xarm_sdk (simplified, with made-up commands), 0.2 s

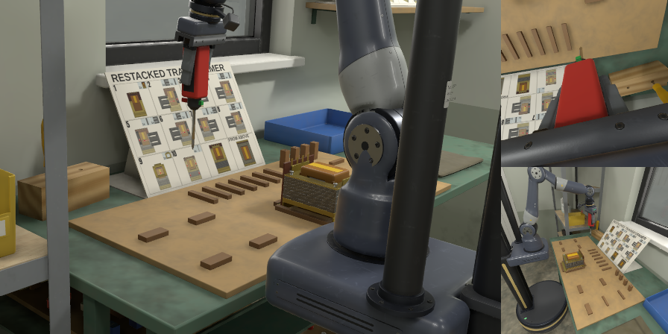R 549 -65 1166, 17 2 -99, -14 99 0, 42. Base. Camera -398 908 1375, 60 -75 -28, -77 -64 6
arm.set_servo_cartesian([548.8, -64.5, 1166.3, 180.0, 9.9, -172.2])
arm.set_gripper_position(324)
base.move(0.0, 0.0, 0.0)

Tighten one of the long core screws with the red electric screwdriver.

arm.set_servo_cartesian([506.1, -95.2, 1177.3, 179.8, 9.7, -172.3])
arm.set_gripper_position(247)
base.move(0.1, 0.1, 0.0)
